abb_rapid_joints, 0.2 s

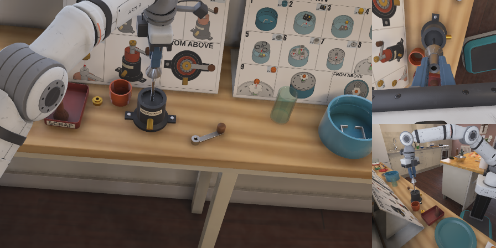R joints 51 51 47 1 83 49, 509 -543 216, 0 1 -100, -99 16 0, 17. Torso joints 537. Camera -305 -253 1055, 57 -28 -78, -31 -94 11
MoveAbsJ [50.6,50.7,46.9,0.5,82.7,48.6], vmax, fine, tool0;
g_MoveTo 16.8;
Set_torso [537.4];

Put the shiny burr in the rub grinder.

MoveAbsJ [50.6,50.6,47.9,0.5,81.2,49.2], vmax, fine, tool0;
g_MoveTo 0.1;
